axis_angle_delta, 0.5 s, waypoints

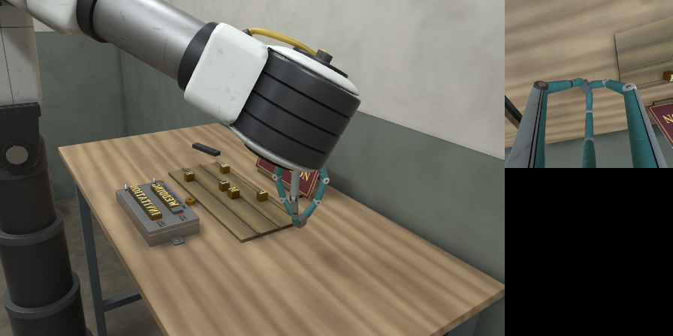R 474 -231 95, 5 -1 -100, 71 70 3, 16, tips 0 -18 199, 5 3 196, -16 10 199. Base. Camera -25 -812 529, 51 76 -40, 84 -54 3

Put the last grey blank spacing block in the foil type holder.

position: -9.5 21.0 0.0; rotation: 0.09 -0.32 -0.94 9.6; gripper: 0.0; thumb: 0.0 0.9 -0.3; index: -0.1 0.0 0.0; middle: 0.7 -1.1 -0.3
base: 0.0 0.0 0.0
